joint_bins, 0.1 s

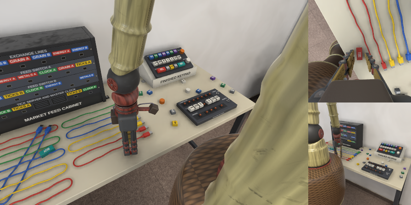R joints -37 7 48 111 1 15 -47, 332 227 42, -1 0 -100, 99 -12 -1, 36. Torso joints 303. Base. Camera -57 274 570, 72 -24 -65, -29 -96 3

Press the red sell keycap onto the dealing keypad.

128 130 129 127 128 126 128 70 128 128 128 128
